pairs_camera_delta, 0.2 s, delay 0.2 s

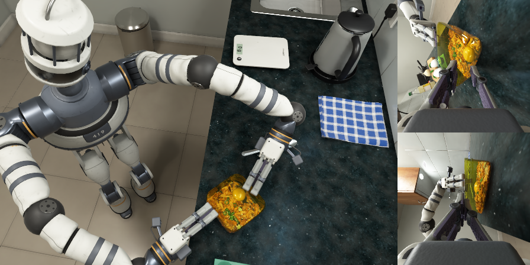R 28 220 803, 76 -55 34, 0 52 85, 0. L 159 153 849, -43 88 18, 35 -2 94, 28. Camera 1766, 0 -51 -86

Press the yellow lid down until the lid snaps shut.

R: position x=+11 y=-10 z=+11 rotation rx=+0.3 ry=-0.8 rz=-0.7 | L: position x=-11 y=+15 z=+4 rotation rx=+2.3 ry=-6.7 rz=+0.3 grip=-16
